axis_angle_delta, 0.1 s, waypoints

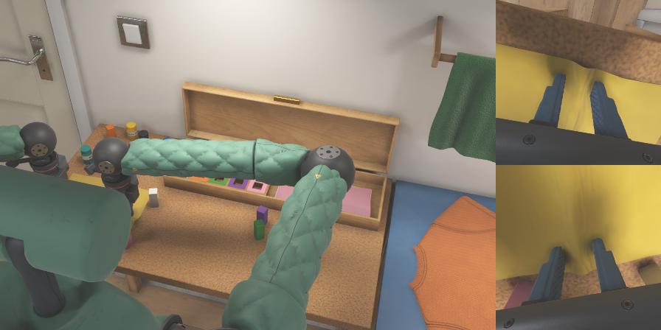R 568 203 814, 0 -1 -100, 100 0 0, 32. L 571 404 814, 0 0 -100, 100 0 0, 29. Base. Camera -289 -382 1882, 71 21 -67, 29 -96 0

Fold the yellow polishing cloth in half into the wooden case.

right position: 0.0 0.0 -0.2; rotation: 0.82 -0.56 0.09 0.5; gripper: 2.9
left position: 0.0 0.0 -0.4; rotation: -0.20 0.89 -0.41 0.1; gripper: 2.7
base: 0.0 0.0 0.0
